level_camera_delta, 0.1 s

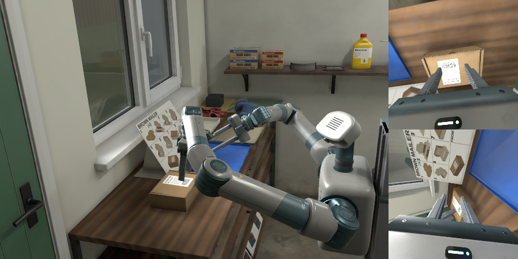R 44 660 1598, -89 42 -15, 44 88 -16, 45. L -77 708 1411, -17 98 5, -32 0 -95, 72. Base. Camera 821, -2 34 94, 100 6 0

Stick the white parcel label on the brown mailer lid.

R500499498500500500540 L492469438500500500518 B500500500
